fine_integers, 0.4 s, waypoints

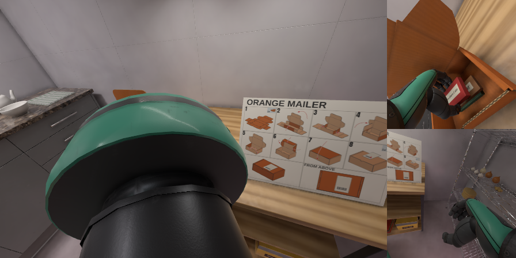R 442 -241 941, -5 36 -93, 92 37 9, 45, tips 15 17 124, 21 77 126, 4 77 125, -12 77 122, -27 80 109. L -124 708 849, -28 23 -93, -62 -79 -1, 50, tips 15 -15 124, 21 -80 125, 4 -80 125, -12 -75 122, -27 -75 109. Base. Head 76 36. Camera 81 85 1297, 11 78 -61, 96 -24 -13
44222,-24131,94122,-15820,-23923,-3966,4480,1501,1691,12440,2097,7664,12557,384,7677,12520,-1241,7743,12152,-2728,7960,10904,-12354,70819,84936,-28056,9709,5239,4970,1451,-1513,12432,2066,-7983,12495,406,-7983,12539,-1188,-7543,12154,-2725,-7530,10913,0,0,0,13272,6296

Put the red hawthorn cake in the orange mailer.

44243,-24176,94097,-15819,-23919,-3967,4465,1508,1700,12440,2095,7665,12555,383,7664,12516,-1240,7744,12149,-2732,7983,10894,-12286,70713,83113,-28040,9707,5243,3473,1496,-3614,12032,2061,-7049,12396,430,-7047,12346,-1238,-7236,12089,-2725,-7514,10913,12,-15,-1,13269,6296
